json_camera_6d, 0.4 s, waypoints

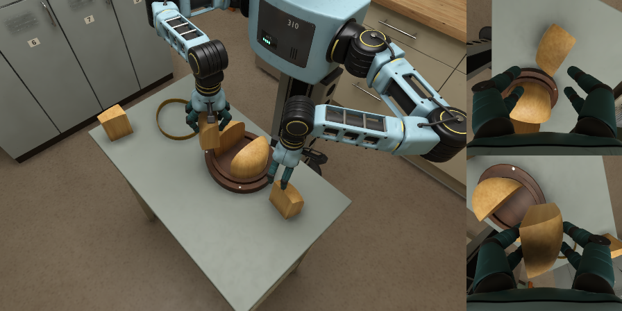R -68 -90 829, -7 52 85, -99 8 -12, 47, tips 19 -31 130, 19 32 131, -19 31 131, -19 -31 131. L 138 42 825, -1 57 82, -48 72 -50, 69, tips 19 42 131, 19 -43 131, -19 -42 131, -19 42 131. Base. Camera 1655, 0 -57 -82
{"right": {"position": [-0.068, -0.090, 0.829], "rotation": [0.133, 0.849, -0.512, -0.989, 0.079, -0.125], "gripper": 0.047, "thumb": [0.019, -0.031, 0.130], "index": [0.019, 0.032, 0.131], "middle": [-0.019, 0.031, 0.131], "ring": [-0.019, -0.031, 0.131]}, "left": {"position": [0.138, 0.042, 0.825], "rotation": [0.875, 0.401, -0.271, -0.484, 0.719, -0.499], "gripper": 0.069, "thumb": [0.019, 0.042, 0.131], "index": [0.019, -0.043, 0.131], "middle": [-0.019, -0.042, 0.131], "ring": [-0.019, 0.042, 0.131]}, "base": [0.000, 0.000, 0.000]}

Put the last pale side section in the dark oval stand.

{"right": {"position": [-0.011, -0.079, 0.826], "rotation": [0.573, 0.724, -0.384, -0.817, 0.465, -0.342], "gripper": 0.032, "thumb": [0.019, -0.010, 0.124], "index": [0.019, -0.003, 0.119], "middle": [-0.019, -0.003, 0.118], "ring": [-0.019, 0.003, 0.118]}, "left": {"position": [0.166, 0.078, 0.821], "rotation": [0.556, 0.683, -0.474, -0.831, 0.454, -0.321], "gripper": 0.069, "thumb": [0.019, 0.042, 0.131], "index": [0.019, -0.043, 0.131], "middle": [-0.019, -0.042, 0.131], "ring": [-0.019, 0.042, 0.131]}, "base": [0.000, 0.000, 0.000]}
